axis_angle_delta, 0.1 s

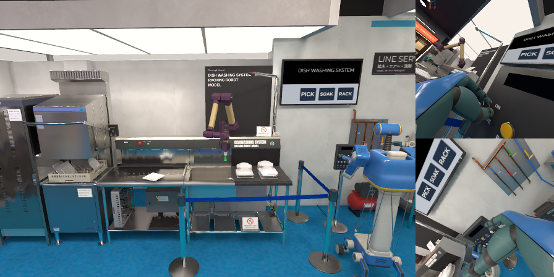R 488 -232 1297, 8 100 -5, 96 -9 -27, 96, tips 15 -12 123, 21 106 124, 4 106 125. L 711 140 1068, 99 15 1, 14 -89 -44, 13, tips 12 -31 124, 17 -56 126, 4 -61 125. Base. Camera -2415 1323 2010, 96 16 -24, 16 -99 -1

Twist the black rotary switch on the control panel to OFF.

right position: 0.1 0.1 0.0; rotation: -0.99 0.12 0.02 0.1
left position: 0.1 0.1 -0.5; rotation: -0.31 0.95 0.06 0.6; gripper: 0.0; thumb: 0.1 -0.8 -0.2; index: 0.1 0.5 -0.2; middle: 0.0 0.3 -0.1
base: 0.0 0.0 0.0
